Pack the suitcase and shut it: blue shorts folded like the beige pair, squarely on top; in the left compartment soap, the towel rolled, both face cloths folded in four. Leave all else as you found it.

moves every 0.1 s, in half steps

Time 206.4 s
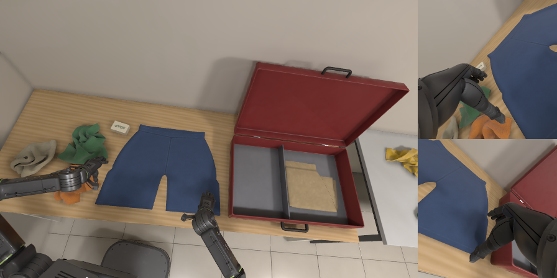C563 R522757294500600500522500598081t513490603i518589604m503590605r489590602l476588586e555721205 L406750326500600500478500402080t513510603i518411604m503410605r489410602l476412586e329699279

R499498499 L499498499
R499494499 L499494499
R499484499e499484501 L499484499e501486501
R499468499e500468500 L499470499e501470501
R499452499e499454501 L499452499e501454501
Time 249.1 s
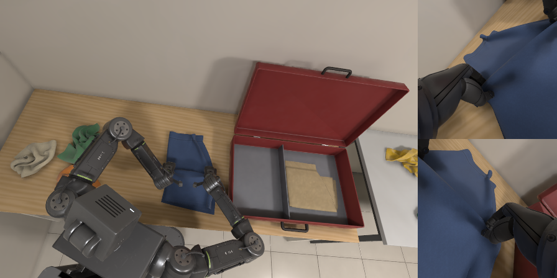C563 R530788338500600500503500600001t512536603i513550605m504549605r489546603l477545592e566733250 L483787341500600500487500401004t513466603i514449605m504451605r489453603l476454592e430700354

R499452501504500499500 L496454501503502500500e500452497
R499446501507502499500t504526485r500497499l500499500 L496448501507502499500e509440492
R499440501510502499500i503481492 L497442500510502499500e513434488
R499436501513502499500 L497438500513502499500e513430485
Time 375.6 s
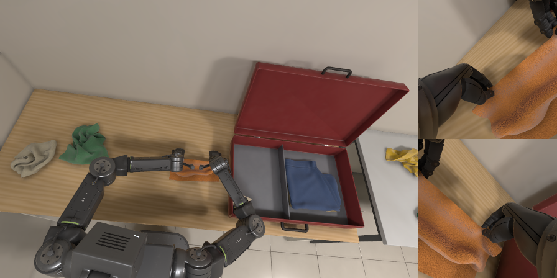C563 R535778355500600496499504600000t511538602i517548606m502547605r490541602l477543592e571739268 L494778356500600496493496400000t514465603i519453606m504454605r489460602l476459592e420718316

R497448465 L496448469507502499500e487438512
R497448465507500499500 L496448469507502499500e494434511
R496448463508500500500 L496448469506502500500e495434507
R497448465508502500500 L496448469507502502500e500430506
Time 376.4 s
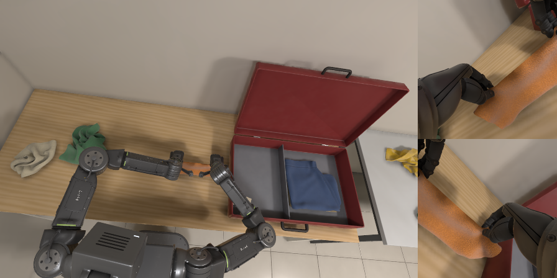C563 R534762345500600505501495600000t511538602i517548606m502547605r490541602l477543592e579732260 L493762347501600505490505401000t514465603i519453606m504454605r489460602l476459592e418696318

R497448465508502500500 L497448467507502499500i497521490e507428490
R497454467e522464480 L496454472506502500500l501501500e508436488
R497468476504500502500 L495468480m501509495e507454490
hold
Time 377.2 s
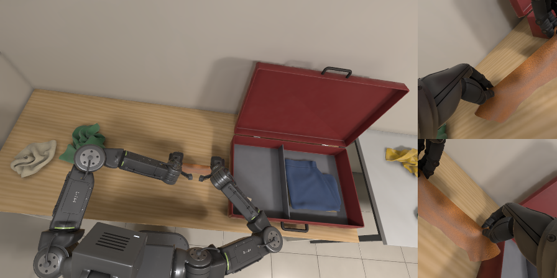C563 R534755340500600509501491600000t511538602i517548606m502547605r490541602l477543592e583726256 L493755343501600508489508401000t514465603i518453606m503455605r489461602l477460592e419684316

hold
hold
hold
hold
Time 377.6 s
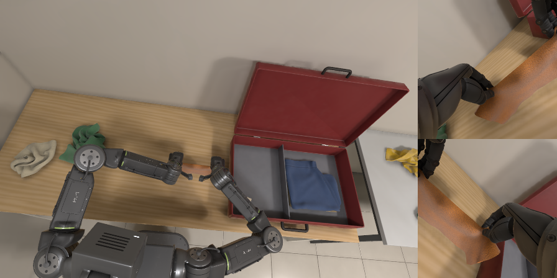C563 R534755340500600509501491600000t511538602i517548606m502547605r490541602l477543592e583726256 L493755343501600508489508401000t514465603i518453606m503455605r489461602l477460592e419684316

hold
hold
hold
hold
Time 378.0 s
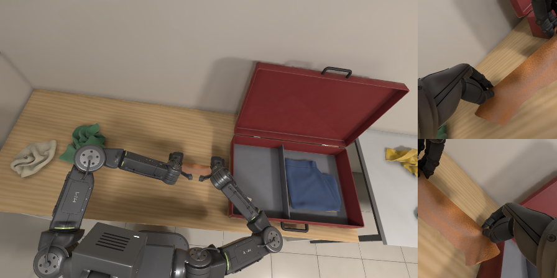C563 R534755340500600509501491600000t511538602i517548606m502547605r490541602l477543592e583726256 L493755343501600508489508401000t514465603i518453606m503455605r489461602l477460592e419684316

hold
hold
hold
hold
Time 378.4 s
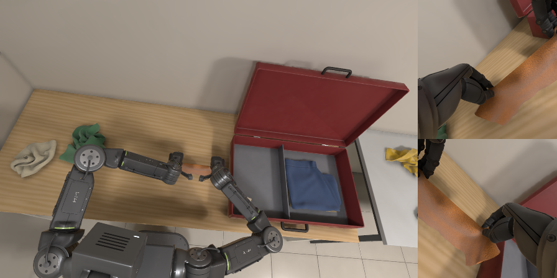C563 R534755340500600509501491600000t511538602i517548606m502547605r490541602l477543592e583726256 L493755343501600508489508401000t514465603i518453606m503455605r489461602l477460592e419684316

hold
hold
hold
hold
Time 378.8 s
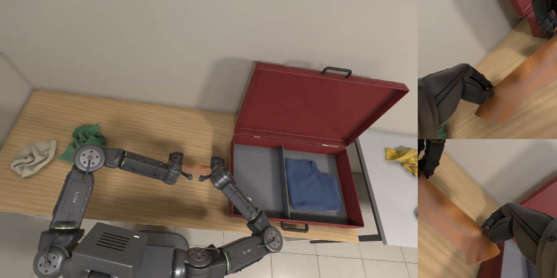C563 R534755340500600509501491600000t511538602i517548606m502547605r490541602l477543592e583726256 L493755343501600508489508401000t514465603i518453606m503455605r489461602l477460592e419684316

hold
hold
hold
hold
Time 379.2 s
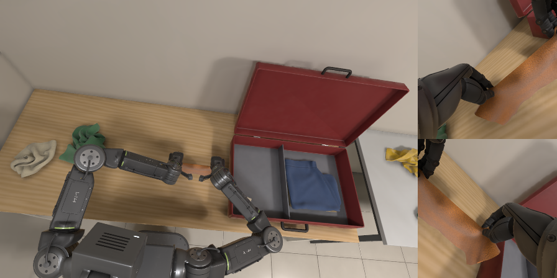C563 R534755340500600509501491600000t511538602i517548606m502547605r490541602l477543592e583726256 L493755343501600508489508401000t514465603i518453606m503455605r489461602l477460592e419684316

hold
hold
R499504484499498499500 L498504486499500501500
R498508472496498498500 L498508472496500501500
R499512460493496498500 L499512460494500500500e509494498
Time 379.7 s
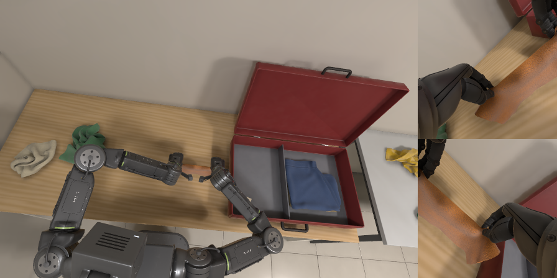C563 R534755338500600508500492600000t511538602i517548606m502547605r490541602l477543592e583726255 L493756341500600507489507401000t514465603i518453606m503455605r489461602l477460592e419684316

R499512457492496500500 L499512457493500501500e516482494
R499514457492496500500 L498512456493500501500e513480493
R499514457492496500500 L497514459493500501500e510490496
R497516462492494500500 L497516462492500500500e507500499
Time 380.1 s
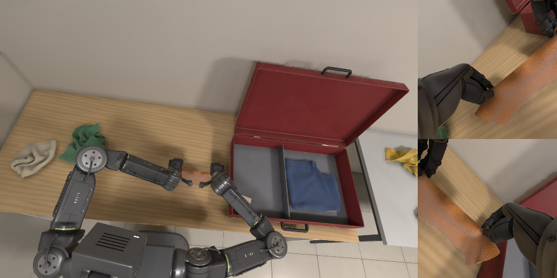C563 R534758332500600504498496600000t511538602i517548606m502547605r490541602l477543592e585723251 L493758335500600504489504401000t514465603i518453606m503455605r489461602l477460592e421682315

R497516467492494500500 L497518470493500501500e508508500
R498520480492494500500 L498520480493500501500e504522504
R499524493494494500500 L499524493493500501500e498530507
R500528508494494500500 L498528507493500501500
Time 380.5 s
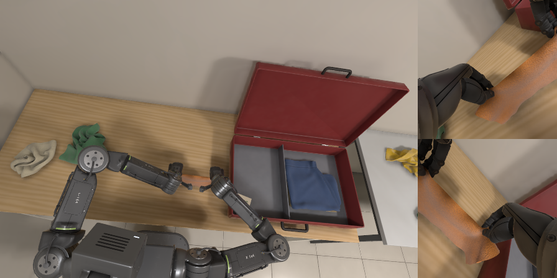C563 R534761328500600499495501600000t511538602i517548606m502547605r490541602l477543592e586721249 L493761331500600500489500401000t514465603i518453606m503455605r489461602l477460592e422684315

R501530518494494500500 L498530518493500501500
R499530525494496500500 L499530525
R500530530496498498500 L499532528496500498500
R499530531 L499530531497500500500
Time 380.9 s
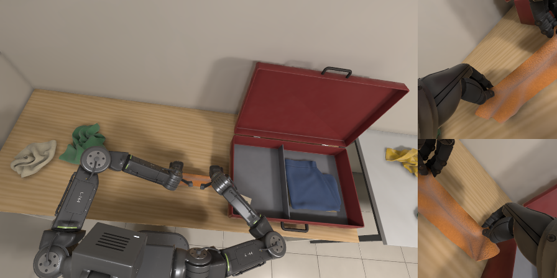C563 R534766332500600496492504600000t511538602i517548606m502547605r490541602l477543592e584725252 L493766334499600496489496401000t514465603i518453606m503455605r489461602l477460592e422689316

R500528533497500500500 L499530534
R501528534497500500500 L500528535497500500500e501538504
R500530535 L500530535
R500530535499500499500 L500530535497498500500e498548504
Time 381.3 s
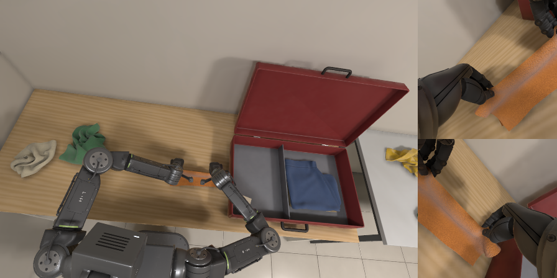C563 R535771337500600494492506600000t511538602i517548606m502547605r490541602l477543592e581730256 L494772340499600494489494401000t514465603i518453606m503455605r489461602l477460592e422694317

R500528535499500499500 L498530537e498554504
R501528534499500499500 L498528537
R500530533497500500500 L497530535499500499500
R501530534 L500528535499500499500t503472484e504542499
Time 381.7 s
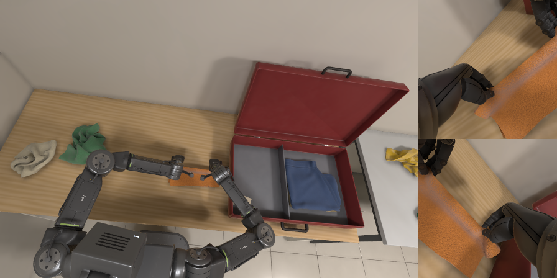C563 R535776343500600493492507599000t511538602i517548606m502547605r490541602l477543592e578734260 L494777346499600493489493401000t514465603i518453606m503455605r489461602l477460592e422701317

R500528535497500500500 L500530535497500500500e506550497
R500528535 L500530535497498500500e500558494
R500528535497500497500 L499530534e502560493
R499528534 L499528534e506560492
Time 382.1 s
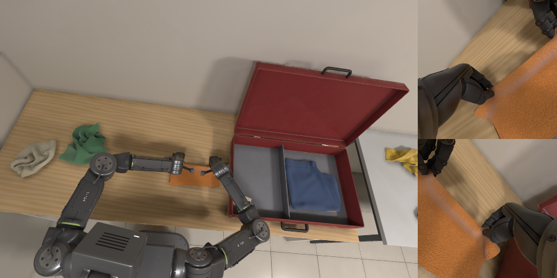C563 R535781349500600491492509599000t511538602i517548606m502547605r490541602l477543592e574737264 L494782352499600490490490401000t514465603i518453606m503455605r489461602l477460592e422710317

R500526533499500499500 L497526532497500500500e507554490
R502522528497502500500 L499524531e509546489
R502520526 L497520527e510538491
R500516524499502499500 L499516523499500499500e514530492
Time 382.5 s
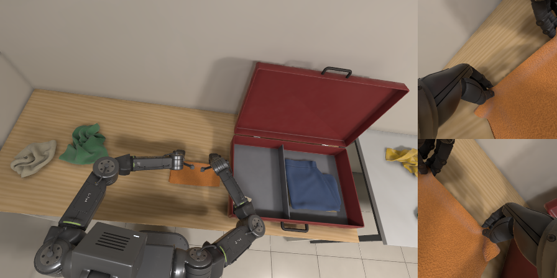C563 R536786354500599489493511599000t511538602i517548606m502547605r490541602l477543592e571739268 L495786357499599489490489401000t514465603i518453606m503455605r489461602l477460592e423717315

R499514523499502499500 L498514521e514528492
R499512520499504499500 L498514521497500500500e519528491
R499512520497504500500 L498514521e517526489
R501512518497504500500 L499514520e520524490
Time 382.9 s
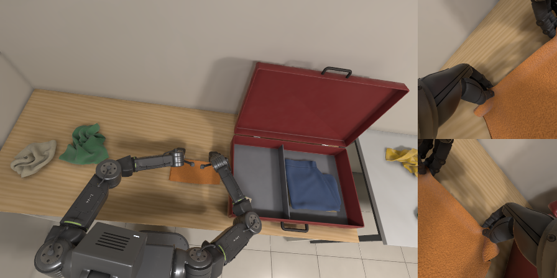C563 R536788358500599488495512599000t511538602i517548606m502547605r490541602l477543592e568740271 L495789361499599487490487401000t514465603i518453606m503455605r489461602l477460592e425721314

R501512518 L498512518499500501500e519522488
R498508513499502499500 L498508513
R498504507
R499500501
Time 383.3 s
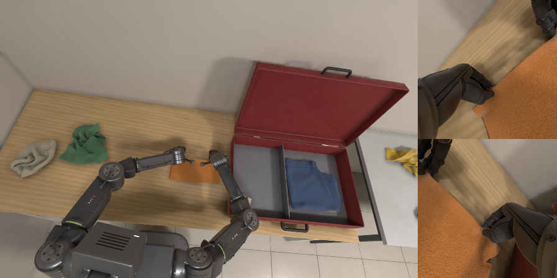C563 R536790361500599486496514599000t511538602i517548606m502547605r490541602l477543592e566741274 L495790364498599486490486402000t514465603i518453606m503455605r489461602l477460592e427724312

hold
Rm502491496
hold
Rt505521488i500483493m502493497r500501500l500501500 Lt503475487i498518492m501507497r500499500l499498500
Rt503506496i500494497m502501499r500507500l498508501 L497498500t501490496i499506497m500498499r500491501l498491501
R500496500t502488501i500507499m501509500r499518501l499515501 Lt499509501i500490500m500489500r500484501l498481501e503508497
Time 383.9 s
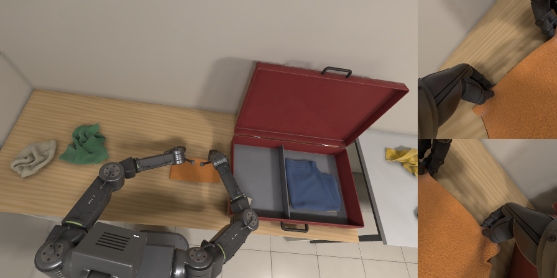C563 R536790361500599486496514599000t512537602i519548606m503548605r490542602l476544592e566741274 L495790364498599486490486401000t514465603i518453606m503455605r489459602l476458592e427724312

Rt501482502i499511499m501511500r500514500l500517500 Lt499516501i500488499r500481500l500481500
Rt501480502i499512499m500512500r500508499 L499498499t499519501i499488498m500487500l501488499
Rt500487501i500508500m500506500r500506499 Lt499513501i499493499m500492500l502494499
Rt500495500i500503500m500502500r500504500 Lt500504500m500496500
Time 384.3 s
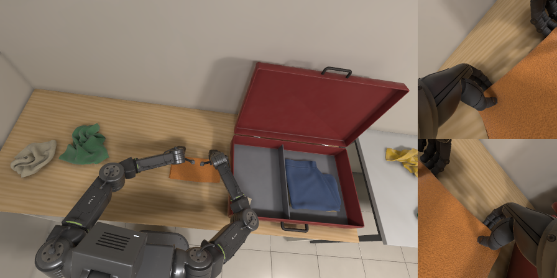C563 R536790361500599486496514599029t513519604i518560605m503560605r489556602l476561592e566741274 L495790364498599486490486401028t512481604i517440605m503441605r489441602l476440592e427725312

R497498497t500500501i500500501 Li500500501
hold
R497498500t500501500
Ri500499500 L497496500e503510494
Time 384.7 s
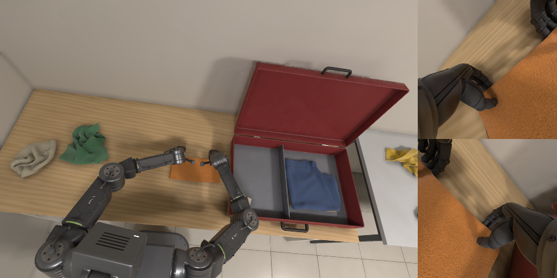C563 R536790361501599486496514599029t513519605i518560606m504560605r489560602l477561592e566741274 L495790364498599486490486401029t513481604i517440606m503440605r489440602l477439592e427725312

Le503510494
R497494500 L497494500
R499490501 L497492500
R499484501t500494500i500506500m500506500r500506500l500507500 L499484501t500506500i500494499m500494500r501494500l500494500
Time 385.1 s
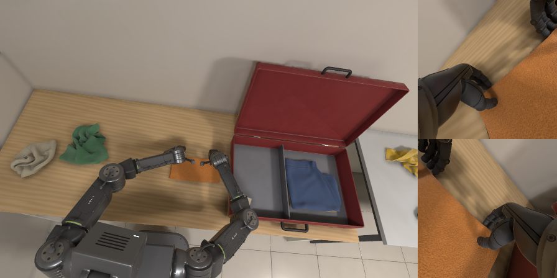C563 R536789361500599486496514599028t513519604i518560605m504560605r489560602l477561592e565741274 L495790364498599486490486401029t513481604i517440606m503440605r489440602l477439592e427726312

R499476501503500500500 L499476501501500499500
R499466499 L499466501503500497500i500495500
R499460499503500500500 L497460500504500499500
R499456499503500500500r500501500 L493454498
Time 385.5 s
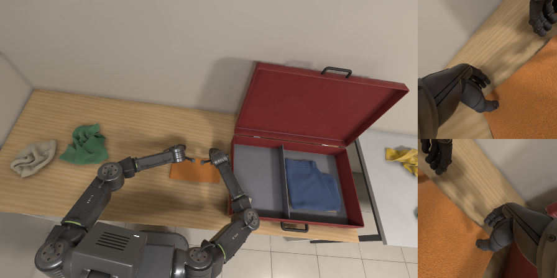C563 R536785362500599487496513599040t513513604i518565606m503566605r489565602l477568592e566739274 L495785365499599487490487401040t513487604i517434605m503434605r490435602l477433592e426724313

R494454497504500499500 L483454496504500499500
R489454494506496500500t500495500i500505500m500505500r500505500l500505500 L466452493504498499500t500505500i500495500m500495500r500494500l500494500
R482456487506488500500t500489500i500511500m500510500r500511500l500510499 L444452489506494500500t500511500i500489500m500489500r500489500l500492500e433466518
R477460481504480502500t500486500i500514500m500514500r500514500l500512497 L420454484506492500500t500514500i500486500m500486500r500486500l500489498e416440523
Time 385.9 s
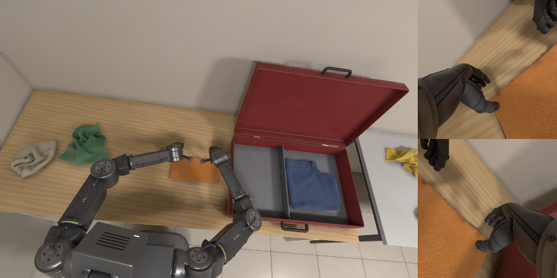C563 R535778361501600490494510599048t513509604i518570606m503570605r489570603l476573592e568738274 L491778364499600490491490401048t513491604i517430606m503430605r490430603l477427592e419721315

R471462475504476502500t500489500 L399456479503492500500r500489500e399432520
R469462472504474502500 L385456475503492500500l500494498e389426512
R467462470504474502500 L379456475501490501500e392416504
R466464472504474502500 L378458474501490501500e398418496
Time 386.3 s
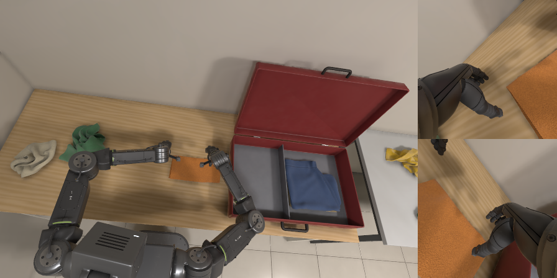C563 R530772358501600493480507598069t513498604i518580606m503580605r489580602l477581589e570736272 L474771362500600494496494400069t513502604i517420606m503420605r490419603l477419590e402709318

R467464470504474502500r500501500e504494499 L378458474501490501500e400418486
R467464470503474503500e510486496 L378456474501490501500e398426477
R466464469503474503500 L378456474503490500500e397438467
R466464472504472502500 L378456474503490500500
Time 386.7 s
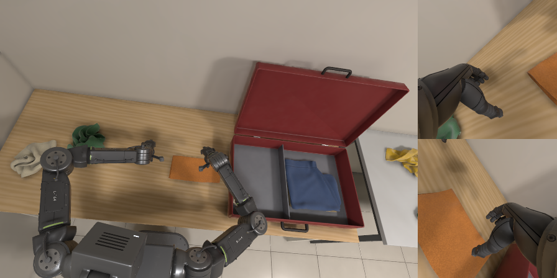C563 R525767353501600495466505594070t513498604i518580606m503580605r489581602l477581589e572734271 L455764358500600496501496400069t513502604i517420606m503420605r490419603l477418589e385697315

R467464470504474502500 L378458474503490500500
R467464470504474502500 L378458474503490500500
R467464470504474502500 L379458475503490500500e399480438
R467464470504474502500 L379456475504490502500e404478431
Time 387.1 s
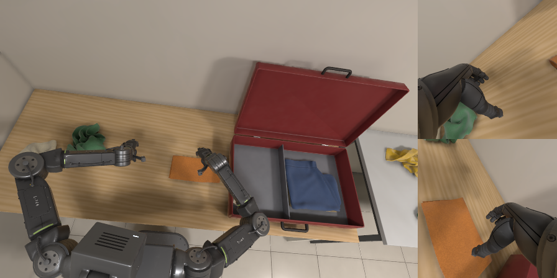C563 R520761349501600498452502588069t513498604i518580606m503580605r489581602l477581589e574732270 L436757354501600498506498400069t513502604i517420606m503420605r490419603l477418589e367693306

R467464470504474502500 L379456475503490503500
R473470476503478503500 L399464479501492501500
R482480484 L435478486
hold
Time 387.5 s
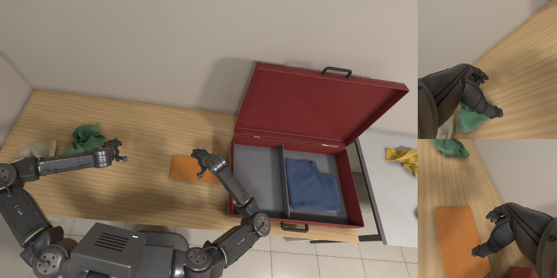C563 R515756345500600500442500581069t513498604i518580606m503580605r489581602l477581589e575731270 L419751351500600500511500401069t513502604i517420606m503420605r490419603l477418589e354691296

R499498496500498500500
R501500499 L499498499
hold
hold
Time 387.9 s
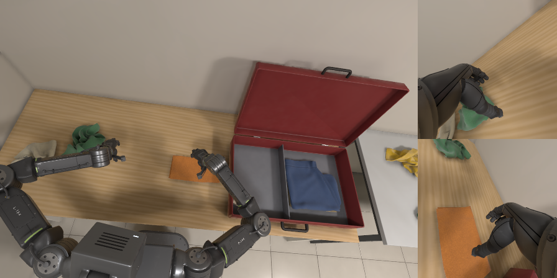C563 R515756345500600500441500581069t513498604i518580606m503580605r489581602l477581589e575731270 L418751351500600500511500401069t513502604i517420606m503420605r490419603l477418589e354691295

hold
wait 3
R462502503e488494525 L463502496501504501500
R425506507500498500500e467502547 L425506493500508500500
R392510510e452502566 L393510493500512500500
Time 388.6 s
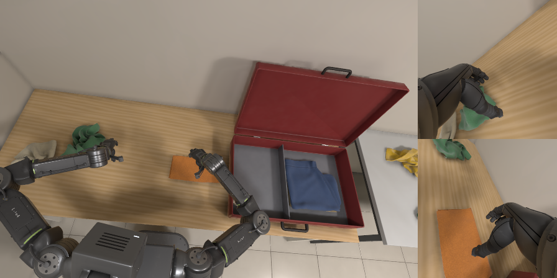C563 R511756346500600500441500581070t513498604i518580606m503580605r489581602l477581589e573730273 L414751351499600500510500400069t513502604i517420606m503420605r490419603l477418589e350691291

R381510512e443504571 L379512492501514499500
R378512512e436502572 L379514492501514499500
R381512512501498501500e435496571 L380512491500514500500
R382512511e428500566 L381512492500514500500
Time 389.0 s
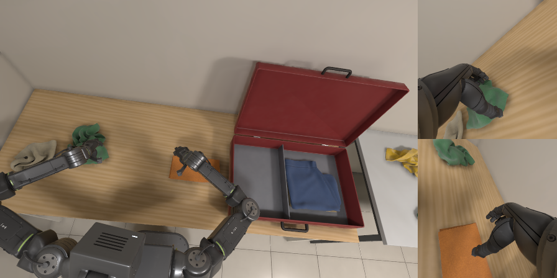C563 R491759348500600500440501580069t513498604i518580606m503580605r489581602l477581589e563731285 L395754350500600500502500400069t513502604i517420606m503420605r490419603l477418589e340695276

R383512512501498501500e420506563 L381512492501514501500
R382510511e417500560 L380512494501514501500
R382512511500498500500e413494559 L379512492501512501500
R382510511e411490554 L381512492500512500500
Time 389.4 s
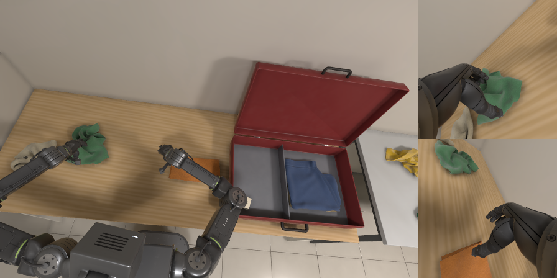C563 R472761351500600499439501580069t513498604i518580606m503580605r489581602l477581589e551731295 L375756350500600500494500400069t513502604i517420606m503420605r490419603l477418589e334699263

R383512512 L381512492500514500500
R383512512501498501500 L381510492500514500500
R383512512 L381510492501514501500
R382512511e398482534 L381510492501514501500
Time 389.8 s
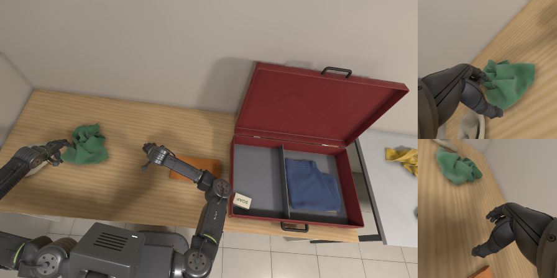C563 R453763353500600499439501579070t513498604i518580606m503580605r489581602l477581589e535730302 L356758349501600499486499401069t513502604i517420606m503420605r490419603l477418589e332702255

R389510510501498501500e403476530 L387510493501512501500
R420506508 L418506494501508501500
hold
R486500499
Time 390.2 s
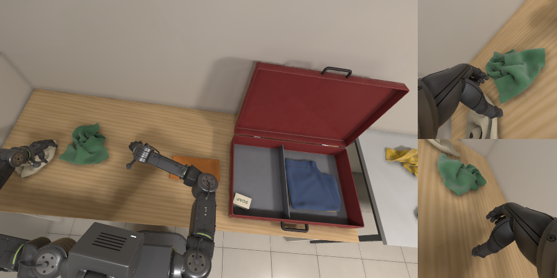C563 R438765355500600499438501578070t513498604i518580606m503580605r489581602l477581589e522727306 L340760349501600500480500402069t513502604i517420606m503420605r490419603l477418589e332703253

hold
hold
hold
hold
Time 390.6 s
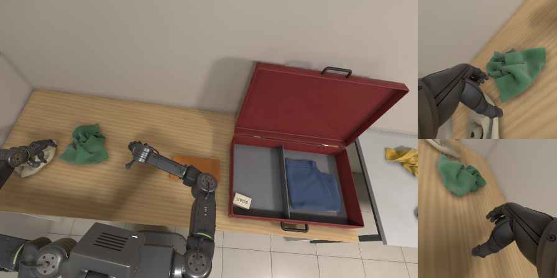C563 R438765355500600500438500578070t513498604i518580606m503580605r489581602l477581589e522727306 L340760349500600500480500402069t513502604i517420606m503420605r490419603l477418589e332703253

hold
R507500499 L504498499
hold
hold
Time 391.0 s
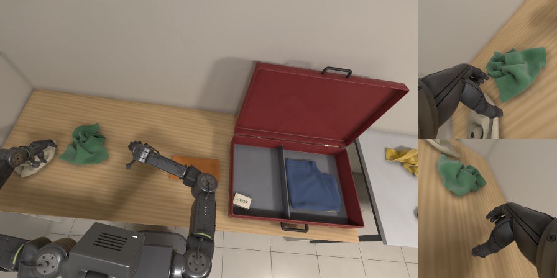C563 R438765355500600500438500578070t513498604i518580606m503580605r489581602l477581589e522727306 L340760349500600500480500402069t513502604i517420606m503420605r490419603l477418589e332703253

L503498497
hold
R501498499
hold
L503498497
L506498497 B500501500
L509498498 B500503500
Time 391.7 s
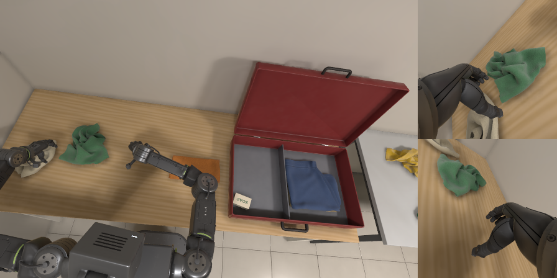C563 R438765355500600500438500578070t513498604i518580606m503580605r489581602l477581589e522727306 L341760349500600500480500402069t513502604i517420606m503420605r490419603l477418589e332703253

L510498496 B501504500
L514498495500502500500 B501505500
L519498497 B501507500
L524498494 B501508500
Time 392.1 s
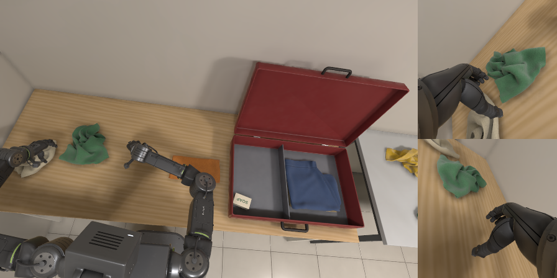C563 R436765356500600500438500578070t513498604i518580606m503580605r489581602l477581589e520727307 L340760349500600500480500402069t513502604i517420606m503420605r490419603l477418589e330703253

L524498494 B501509500
L529498493 B501511500
L531498493 B501512500
L534498493 B501513500
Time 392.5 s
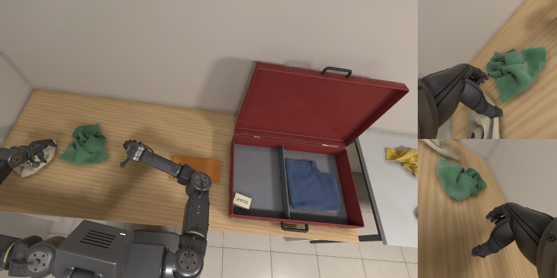C563 R431765356500600500438500578070t513498604i518580606m503580605r489581602l477581589e515727307 L340760349500600500480500402069t513502604i517420606m503420605r490419603l477418589e325703253

L537498493 B501513500
L541498492 B502514500
L541498492 B502515501
L544498492 B502516500
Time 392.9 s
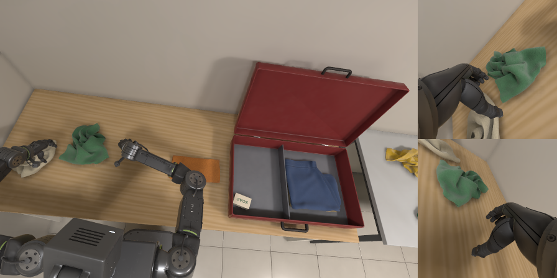C563 R425765358500600500438500578070t513498604i518580606m503580605r489581602l477581589e509727308 L340760349500600500480500402069t513502604i517420606m503420605r490419603l477418589e319703254

L544498492 B502517500
L546498491 B502517500
L546498491 B502517500
L549498491 B502517500
